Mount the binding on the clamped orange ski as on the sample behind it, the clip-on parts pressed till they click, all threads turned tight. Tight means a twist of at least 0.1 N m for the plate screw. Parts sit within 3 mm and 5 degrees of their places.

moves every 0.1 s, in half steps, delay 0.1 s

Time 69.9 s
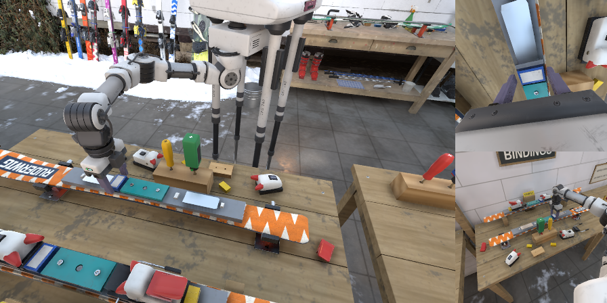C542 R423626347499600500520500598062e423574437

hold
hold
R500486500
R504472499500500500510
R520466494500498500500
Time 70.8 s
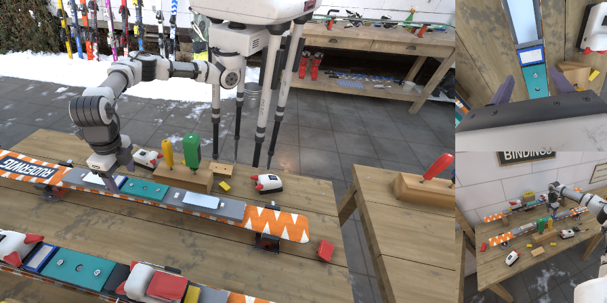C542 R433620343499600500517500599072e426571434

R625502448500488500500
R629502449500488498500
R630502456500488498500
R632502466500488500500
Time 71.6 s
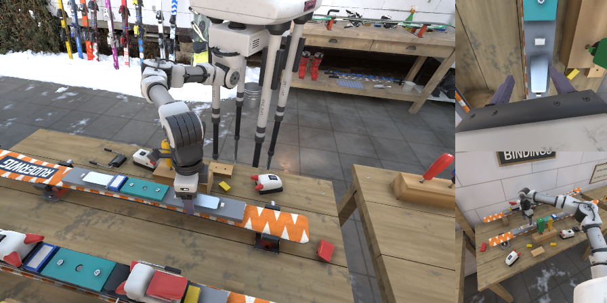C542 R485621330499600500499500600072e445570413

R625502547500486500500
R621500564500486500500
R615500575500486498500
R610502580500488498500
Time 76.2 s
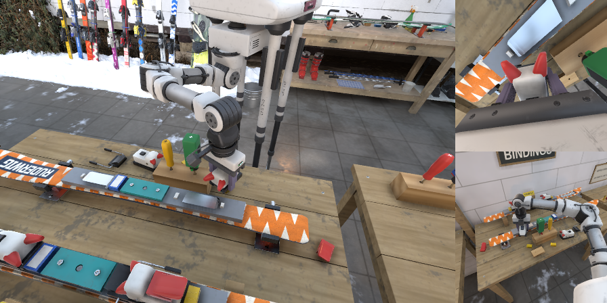C542 R502620345501600500422500562055e443573413

R376496448500434500500
R372496457498434500500
R369494471498432502500
R366494484498430502500
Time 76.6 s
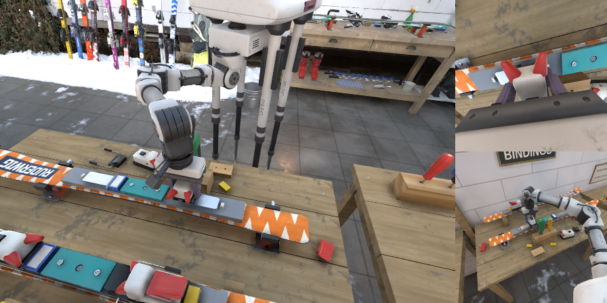C542 R474619333501600500401501516055e440576415

R367494501500430502500
R367494513500432500500
R370494528500432502500
R371494541500434500500
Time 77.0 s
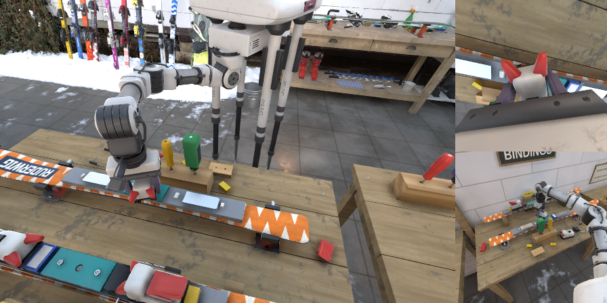C542 R447618333501600500405501469055e435577420

R374494547500436500500
R373494549500436500500
R375494550500436502500
R375494550500436502500
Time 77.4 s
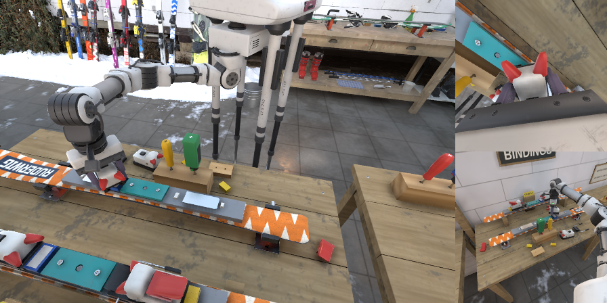C542 R424617340501600500424500435055e428577429

R377494550500438500500
R383498549500440500500
R399506542500448500500
R420514532500458502500
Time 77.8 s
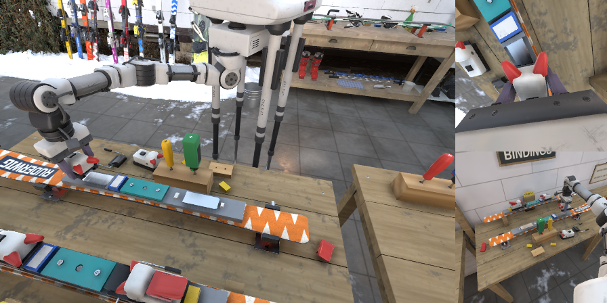C542 R397617351501600500463500407055e424577435

R449522520502472502500
R471524510502484502500
R491518504
R498510502
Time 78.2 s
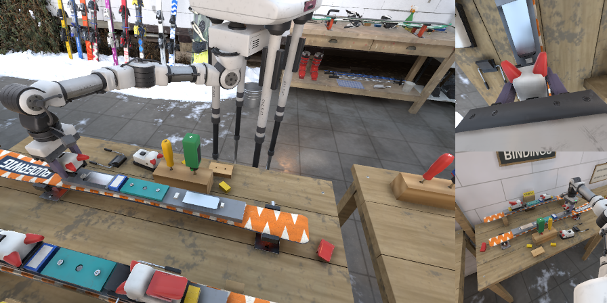C542 R387621354500600500480500402055e423579435

hold
hold
hold
R500512500
R498524500
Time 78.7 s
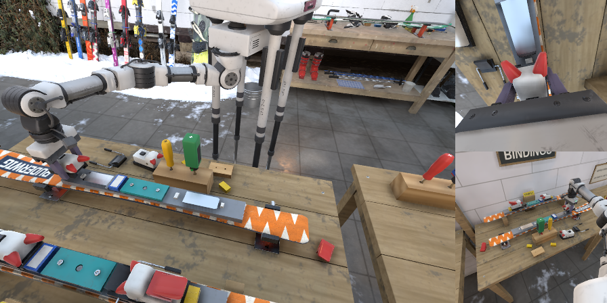C542 R387622354500600500480500402055e423580436

R498530500
R502526498
R513516497
R524508495
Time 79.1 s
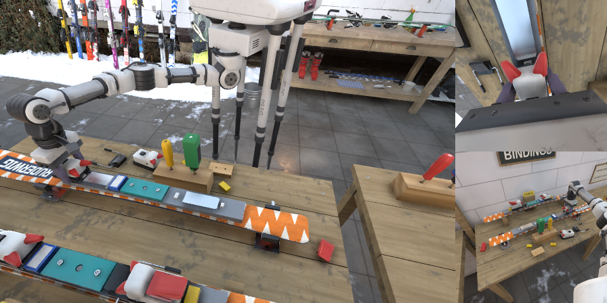C542 R387627354500600500480500402055e422582436

R533504490
R537504491
R547504489
R556504487e495512505
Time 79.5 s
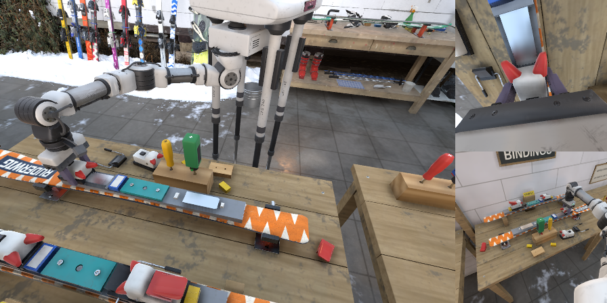C542 R391628353500600500480500402055e422583438

R562502484e497512504
R560502486e498508500
R550502488e500502500
R537502491
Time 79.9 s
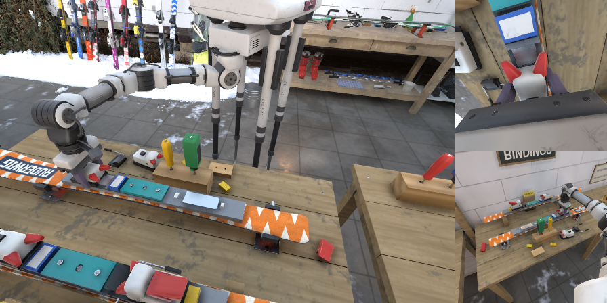C542 R404628351500600500480500402055e421584438

R526502493
R522502494
R515502495
hold
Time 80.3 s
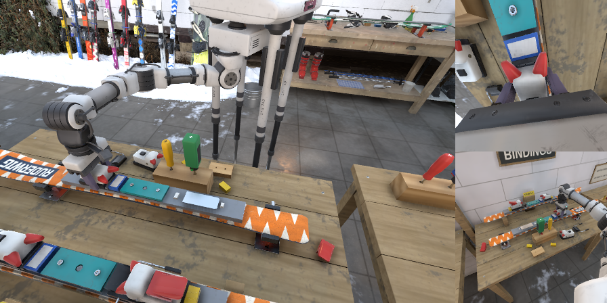C542 R409628350500600500480500402055e421584438

hold
R507504497500500500513
hold
hold
R504502499
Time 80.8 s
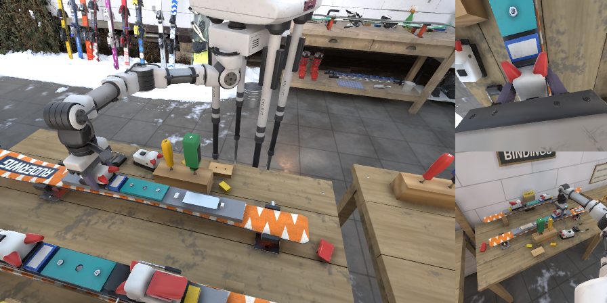C542 R410628349499600501480500402061e421584438

hold
hold
hold
hold
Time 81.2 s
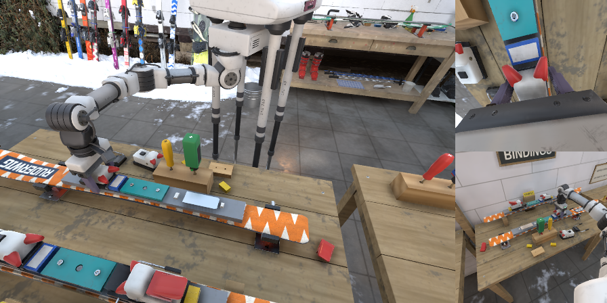C542 R411628349499600500480500402068e421584438

R498484500
R500466500
R502434502498502500500
R506412509500508500487
R511410525500522500500e504438519
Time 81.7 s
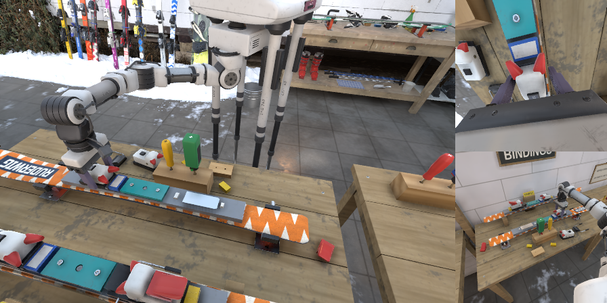C542 R411622349500600500479500402068e422581438

R520430539500536500500e496442538
R529468557500552500500e483464564
R539502569500564498500
R541524576500570498500
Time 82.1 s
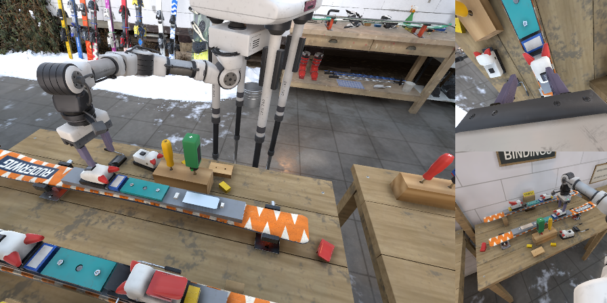C542 R414608357499600500458499409055e421571445

R543532576500572498500
R548536571500574498500
R554536564500574498500
R560536555500574498500
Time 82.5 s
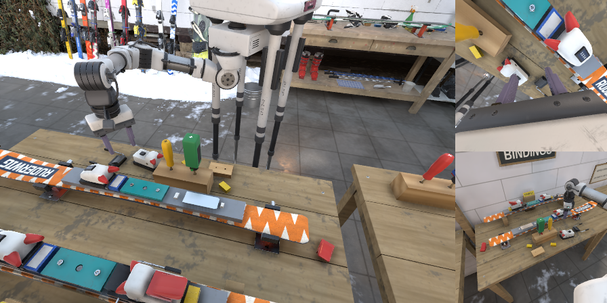C542 R423613372500600500419500441055e416571461

R564536548500572500500
R569536539500572500500
R575534532500574498500e496506518
R579534525500574498500
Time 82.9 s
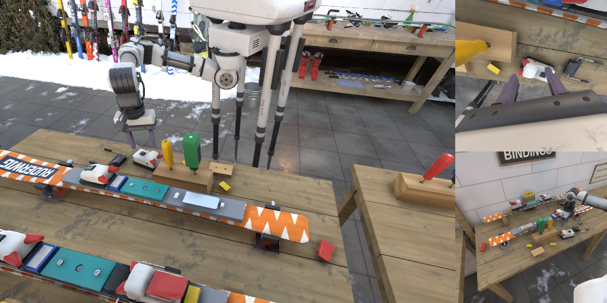C542 R434620381499600500402499481055e415569470

R584536518500574498500
R587536512500574500500
R588536510500572500500
R576540510500564500500
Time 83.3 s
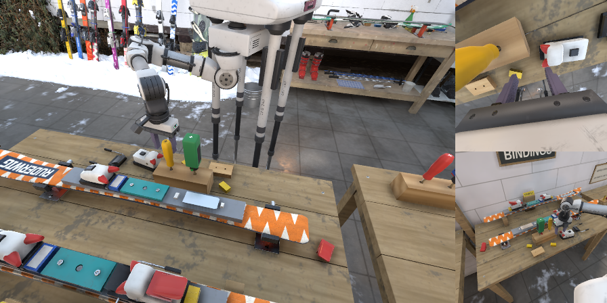C542 R450627386500600500405500531055e415568470

R563544509500552498500
R540542504500534498500
R522534503500518500500
R508522500
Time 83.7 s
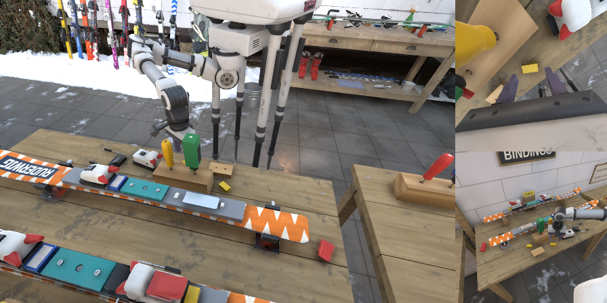C542 R465636389500600500427500568055e416566465

R502512500500502500500
hold
hold
hold
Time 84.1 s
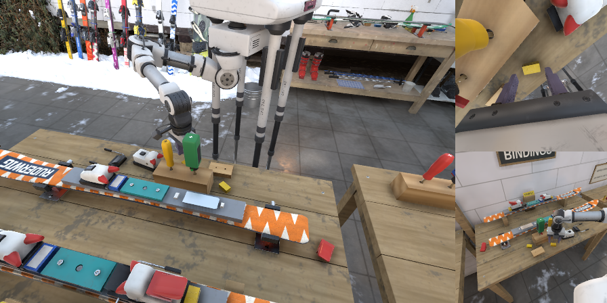C542 R466639389500600500429500571055e416567464

R500510500
R500522502
R500538502
R498544500498498500500
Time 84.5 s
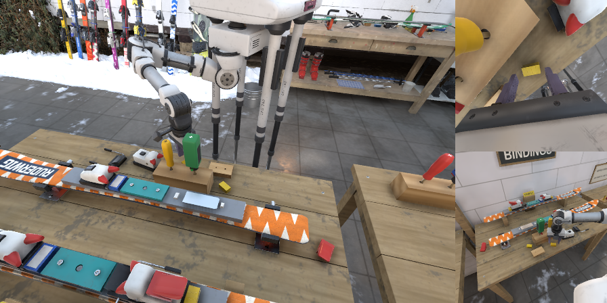C542 R466642389500600500429500571055e416568463

R500538500
R500526500500500500460
R500514502500500500460
R500506500500500500460
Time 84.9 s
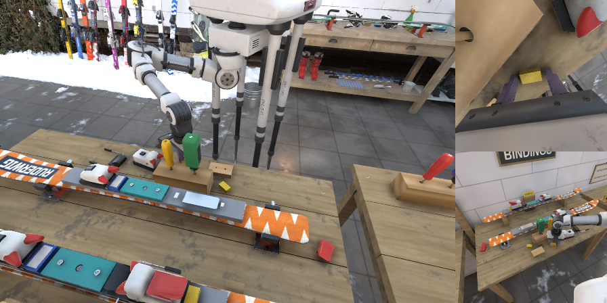C542 R466649389500600500429500570055e415571462

R500502500
R500500500500500500460
R500500500500500500490
R500500500500500500490
R500500500500500500490
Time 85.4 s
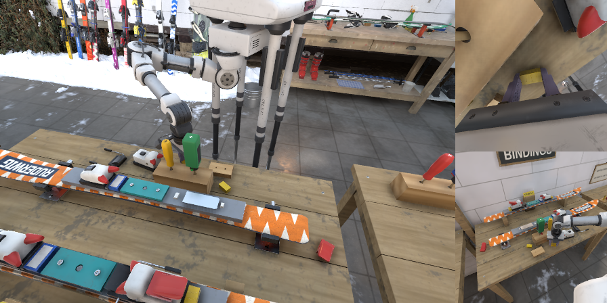C542 R466649389500600500429500570039e415572462

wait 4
R500486500
R500466500
R500430500
R500400500
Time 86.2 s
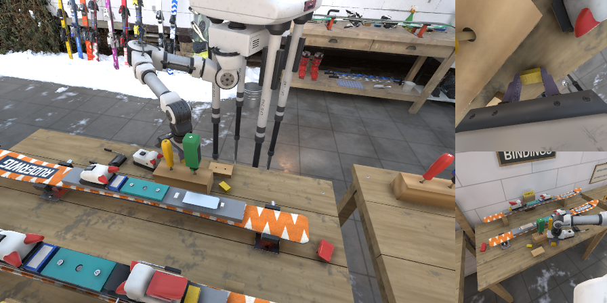C542 R466647389500600500429501570039e415570463

R500376500e505478513
R500368500e502490509
R496368499500502498500
R489374496502504498500
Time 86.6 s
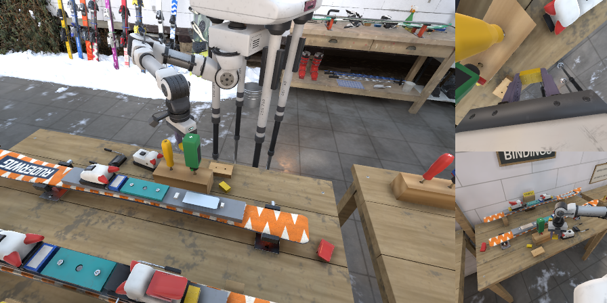C542 R466627389500600499429501570039e417565466

R468400485502512500500
R444434474500522500500
R414470460500532500500
R390490450500540500500
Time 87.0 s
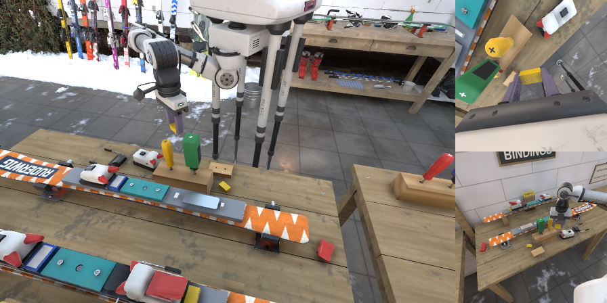C542 R460603386501600500434501575039e420557467

R377502446500546502500
R373504445500548502500
R373504443500548502500
R373504443500548502500
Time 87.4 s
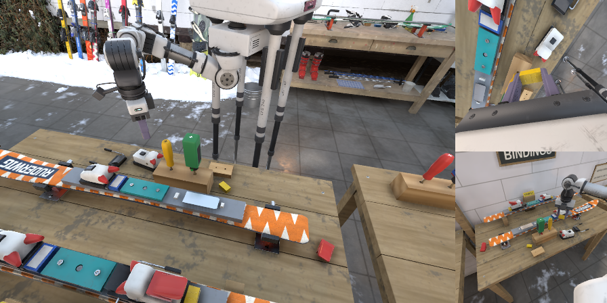C542 R437602376501600500460500591039e420557464

R371506442500550502500
R373506443500550502500
R377506444500548502500
R384510447500544502500
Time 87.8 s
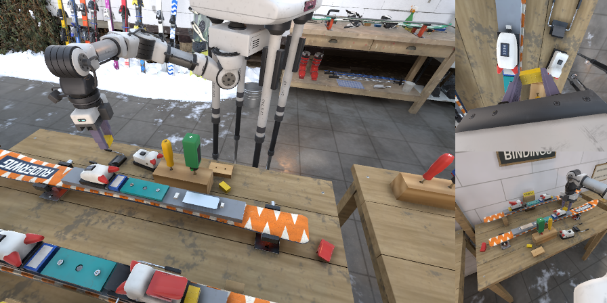C542 R415603365501600500488500599039e422560452

R407528458500534502500
R433548470500524502500
R461566482500514502500
R481574492500508502500
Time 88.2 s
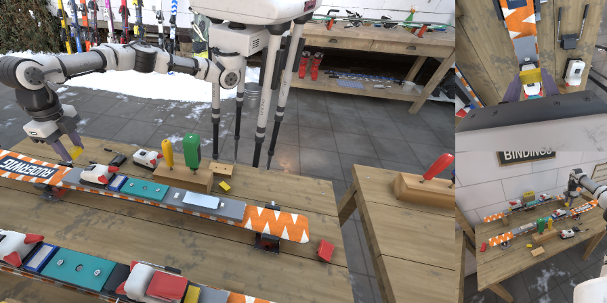C542 R395606355501600500515500599039e426566437

R495566497
R498548500
R500528500
R500514500
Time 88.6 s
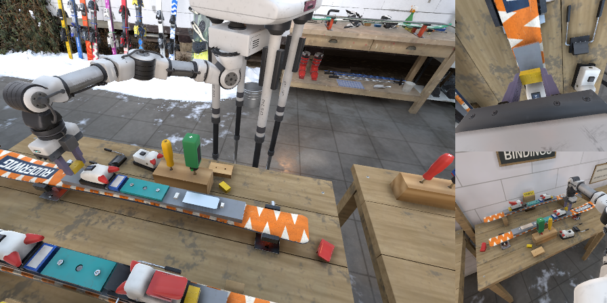C542 R391620353500600500520500598039e424571437

hold
hold
hold
R506510499502500502500
R511520498
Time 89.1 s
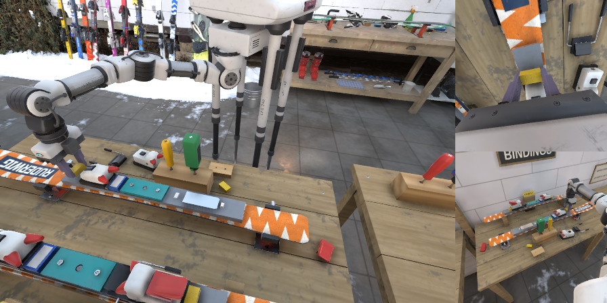C542 R391622353500600500520500598039e424572437

R509522498
R504518499
R500516500
R500516500
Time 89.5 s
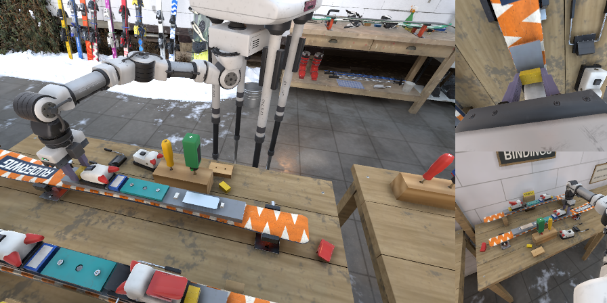C542 R392625353499600500520500598039e423573438

R500510500
R500504500
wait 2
R500516500
R500526500
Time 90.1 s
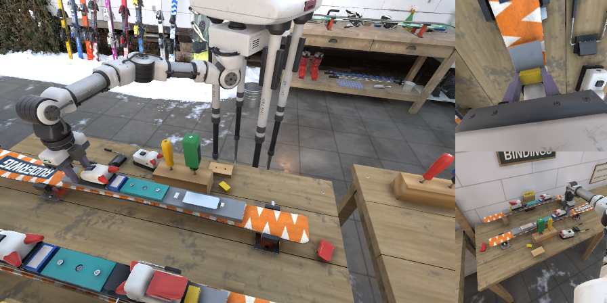C542 R392627353499600500520500598039e423574438

R500534500
R500542500
R500542500
hold
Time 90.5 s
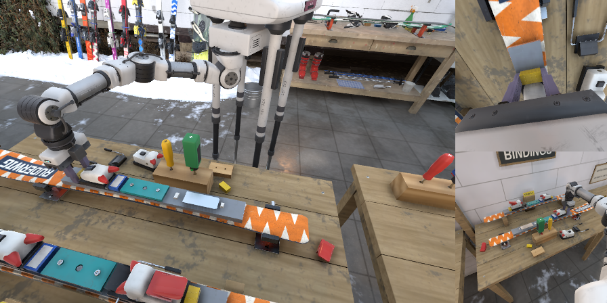C542 R392627353499600499520501598039e423575438

hold
R500528500
R500516500
R500506500
R500498500
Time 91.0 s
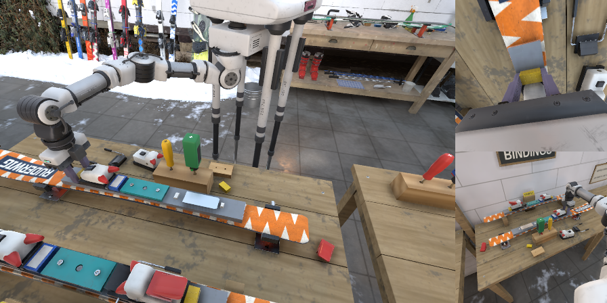C542 R392627353499600500520501598039e423574438

R500496500
hold
hold
R500496500502498500513
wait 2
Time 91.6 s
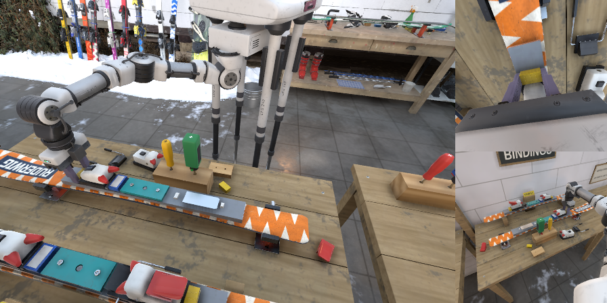C542 R392627353499600500520500598039e423574439

hold
hold
hold
hold
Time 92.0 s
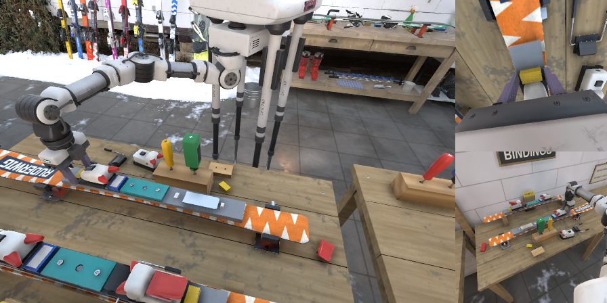C542 R392627353499600500520500598052e423574438

hold
R500492500
R500480500
R500458500
R500442500
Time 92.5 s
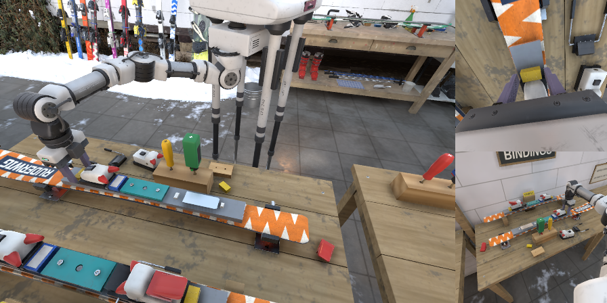C542 R392624353499600500520500598052e423573438

R502430500
R502432498
R500448500
R500468500
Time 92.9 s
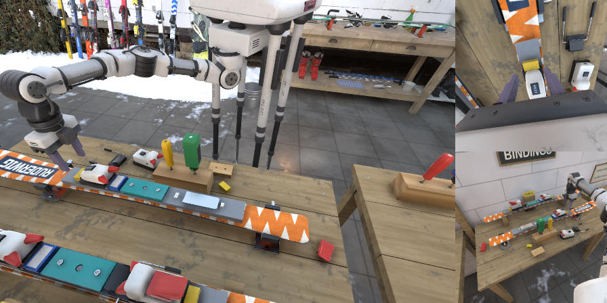C542 R393612353499600500519500598052e426568436

R500486500
hold
hold
hold
B499502500
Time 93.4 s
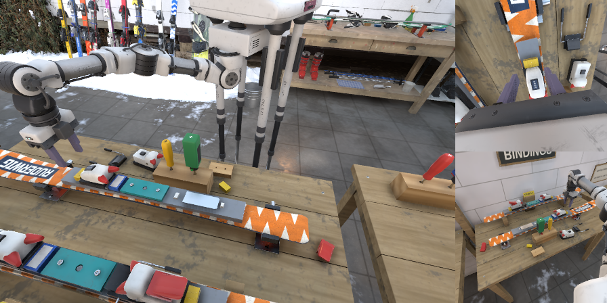C542 R393608353499600501519500598052e427566435

B496509500
B492519500
B489529500
B487535500
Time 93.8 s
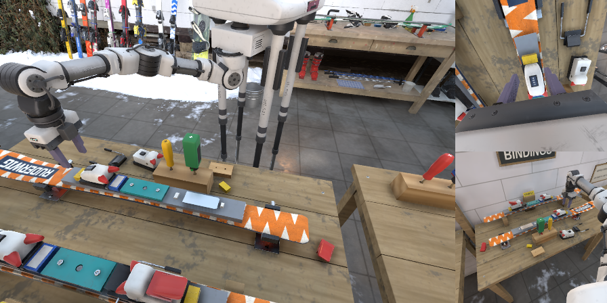C542 R397608352499600500520500598052e431566434

B486536500
B486533499
B489527499
B493518500
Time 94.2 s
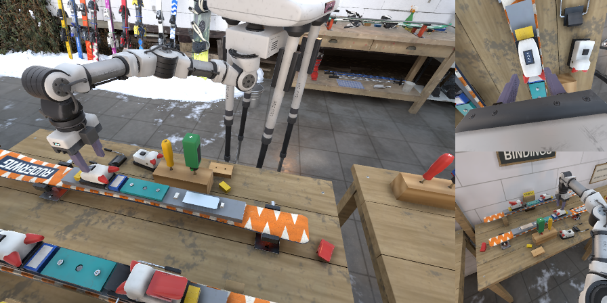C542 R412608349499600501520500598052e445566431

hold
hold
hold
hold
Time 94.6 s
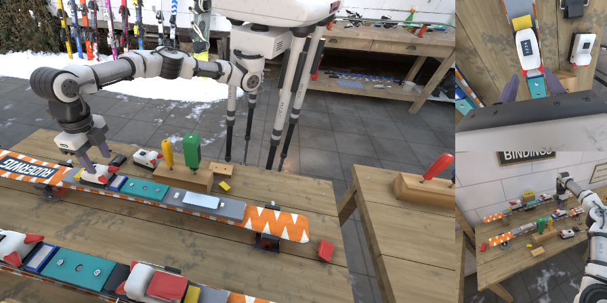C542 R415608348499600501520500598052e450566430

hold
hold
hold
R496502511500500500504
R490504529500502500500
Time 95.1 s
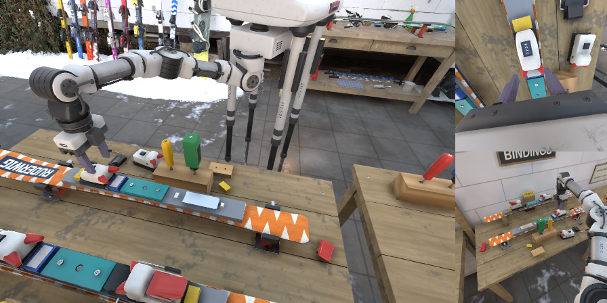C542 R415608348499600501520500598052e450566430

R478506557500504500500
R469508579500506500500
R463510600498506498500
R460514612498508498500
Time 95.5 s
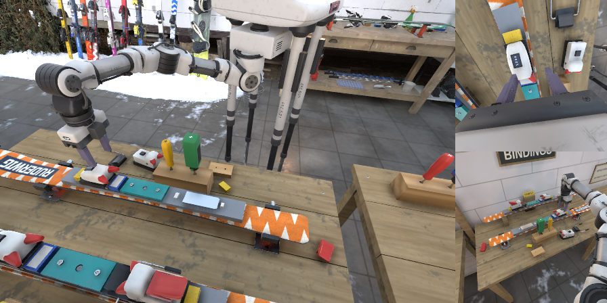C542 R412609355499600501521500598056e445565440

R457524616500508498500
R459536606500508500500
R468546585
R476554565500504500500
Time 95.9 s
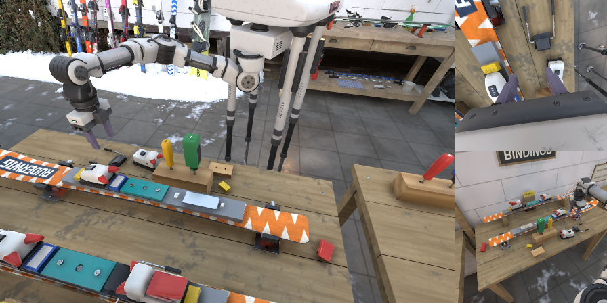C542 R403614380500600500527500596056e439565462

R485560544
R490566529500502498500
R494568517
R496568509
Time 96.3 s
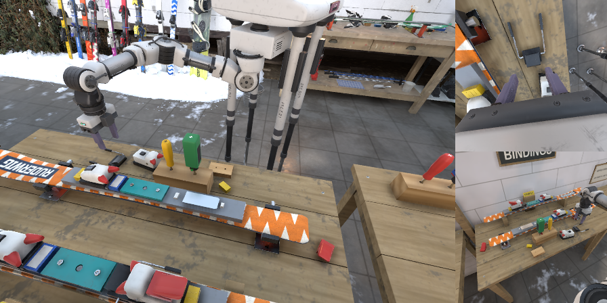C542 R399624389500600500529500596056e437570472

R499554504
R500538502
R500522500
R500512500
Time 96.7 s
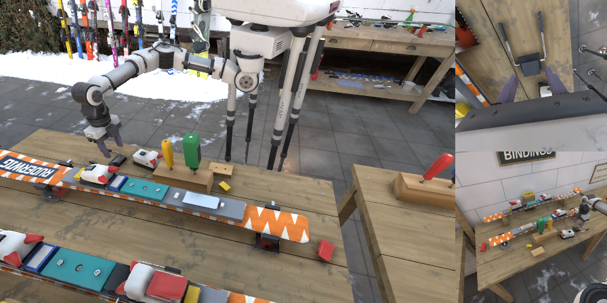C542 R398636391500600500529500596056e436575474

hold
hold
hold
R500510498
R500520498500502502500
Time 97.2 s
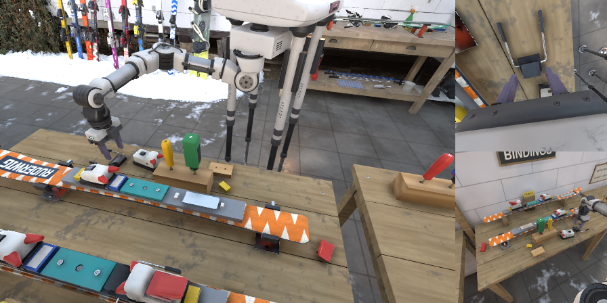C542 R398638391500600500529500596056e435575474

R500536498
R500542498
R500538498
R500524498500500500460
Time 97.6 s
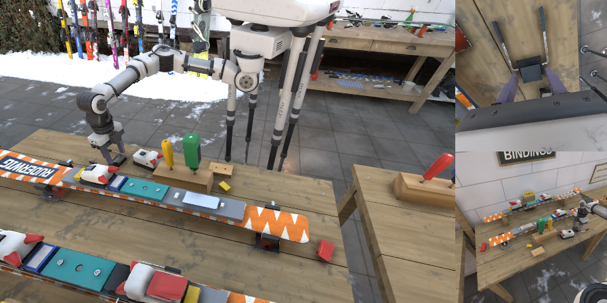C542 R398644391500600500530500595056e435578474

R500514500502500500460
R500508502502500500460
R500504500500500500500
R500500500500500500460
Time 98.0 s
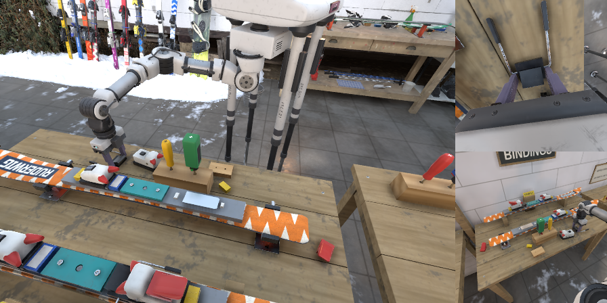C542 R399648390500600500530500595056e435580473

R500500500500500500490
R500500500500500500490
R500500500498500500490
hold
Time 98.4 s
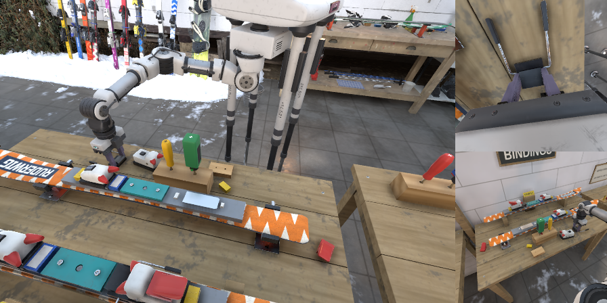C542 R399648391499600501530500595041e435580473

R500500500500500500500
hold
hold
R500484500
